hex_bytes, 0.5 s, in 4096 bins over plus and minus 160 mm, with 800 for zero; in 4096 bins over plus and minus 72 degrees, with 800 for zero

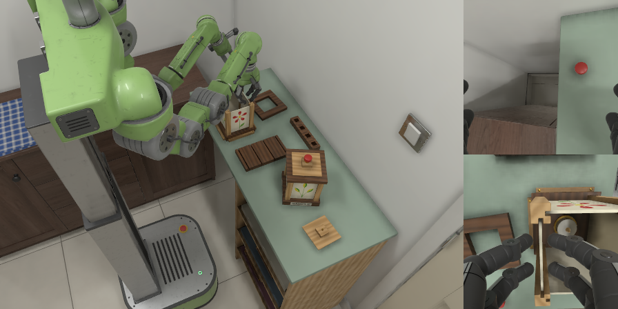R 50 1043 1074, -1 100 -1, -91 -1 -41, 15, tips 18 -16 146, 18 16 146, -18 16 147, -18 -16 147. L -18 1034 1331, 31 83 46, 42 32 -85, 126, tips 18 84 141, 18 -84 141, -18 -84 141, -18 84 141. Base. Camera 1188, -1 80 60, 100 1 0

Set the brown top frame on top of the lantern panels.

A0C8D763F8AA7A5801E0F8008008008008008008008008008008008008F8CCF95C74A68C7BA000800800800800800800800800800800800800800800800
